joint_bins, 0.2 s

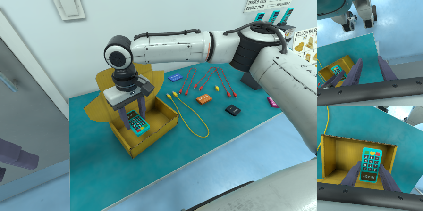R joints 95 19 -94 92 95 -88 52, 456 -47 93, -1 -1 -100, -35 94 0, 57. L joints 105 61 -73 130 115 -99 75, 316 197 232, 6 -14 -99, 0 99 -14, 50. Torso joints 315. Base. Head -20 46. Camera 146 -27 485, 65 -24 -72, -34 -94 0

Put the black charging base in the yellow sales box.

118 121 118 121 119 141 129 86 128 128 128 128 128 128 128 99 129 128 128 128 128 128
